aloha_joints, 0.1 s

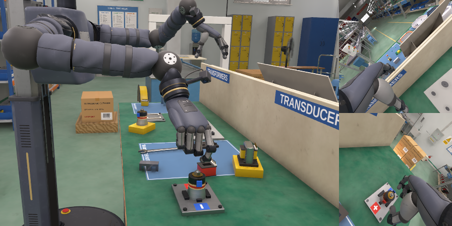R joints 62 80 -70 93 48 -74 79, 513 -580 95, 0 0 -100, 52 -85 0, 32, tips 16 14 108, 16 79 109, 6 43 74, -9 40 66, -22 39 59. L joints 86 25 -62 92 53 -97 55, 617 88 283, 0 0 -100, -100 0 0, 96, tips 15 12 123, 21 -106 124, 4 -106 125, -13 -107 122, -28 -104 102. Torso joints 656. Base. Camera 464 -1218 358, -1 97 -24, 100 2 2
[1.499, 0.437, -1.089, 1.601, 0.933, -1.694, 0.965, 1.00, 0.015, 0.012, 0.123, 0.021, -0.106, 0.124, 0.004, -0.106, 0.125, -0.013, -0.107, 0.122, -0.028, -0.104, 0.102, 1.087, 1.394, -1.214, 1.629, 0.841, -1.288, 1.382, 0.33, 0.016, 0.014, 0.108, 0.016, 0.079, 0.109, 0.006, 0.043, 0.074, -0.009, 0.040, 0.066, -0.022, 0.039, 0.059, 0.656, 0.000, 0.000, 0.000]

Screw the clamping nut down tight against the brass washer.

[1.499, 0.436, -1.089, 1.601, 0.932, -1.693, 0.964, 1.00, 0.015, 0.012, 0.123, 0.021, -0.106, 0.124, 0.004, -0.106, 0.125, -0.013, -0.107, 0.122, -0.028, -0.104, 0.102, 1.104, 1.463, -1.186, 1.774, 0.888, -1.279, 1.284, 0.33, 0.016, 0.014, 0.108, 0.016, 0.079, 0.109, 0.006, 0.043, 0.074, -0.009, 0.040, 0.066, -0.021, 0.039, 0.059, 0.656, 0.000, 0.000, 0.000]
